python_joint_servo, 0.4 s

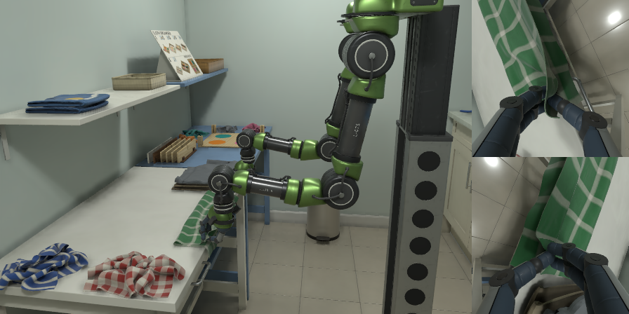R joints 5 6 94 -1 -101 -40, 567 -214 830, 50 35 -79, 65 45 61, 0, tips 0 -3 141, 12 5 144, -12 6 145. L joints 4 3 97 -1 -101 -39, 550 202 829, 50 -36 -79, -64 45 -62, 0, tips 0 4 145, 12 -2 147, -12 -5 147. Torso joints 658. Base. Camera 190 1380 1451, 21 -94 -28, -98 -21 -3
right.servo_j([0.093, 0.104, 1.634, -0.024, -1.764, -0.705])
right.gripper.move(0.000)
right.move_thumb(0.000, -0.003, 0.141)
right.move_index(0.012, 0.005, 0.144)
right.move_middle(-0.012, 0.006, 0.145)
left.servo_j([0.073, 0.054, 1.691, -0.017, -1.770, -0.689])
left.gripper.move(0.000)
left.move_thumb(0.000, 0.004, 0.145)
left.move_index(0.012, -0.002, 0.147)
left.move_middle(-0.012, -0.005, 0.147)
torso.move(0.658)
base.move(0.000, 0.000, 0.000)

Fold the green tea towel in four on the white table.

right.move_thumb(0.000, 0.012, 0.132)
right.move_index(0.012, -0.008, 0.137)
right.move_middle(-0.012, -0.009, 0.137)
left.servo_j([0.071, 0.066, 1.694, -0.014, -1.781, -0.686])
left.move_thumb(0.000, -0.022, 0.129)
left.move_index(0.012, 0.019, 0.136)
left.move_middle(-0.012, 0.016, 0.135)
